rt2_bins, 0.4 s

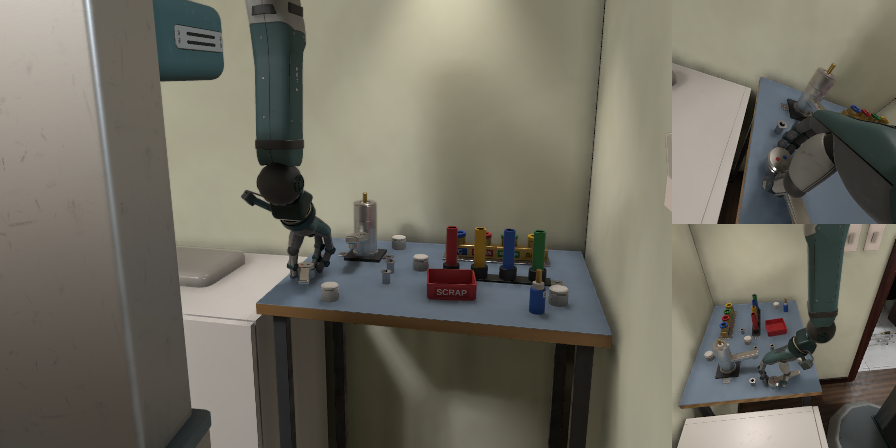R 540 -73 870, 15 22 -97, 86 -51 2, 46, tips 15 16 125, 21 77 126, 4 76 126. Base. Camera -522 -373 1231, 95 21 -24, 21 -98 -3

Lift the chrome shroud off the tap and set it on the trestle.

0 128 128 129 128 128 128 80 128 129 128 128 128 128 128 127 128 128 128 128
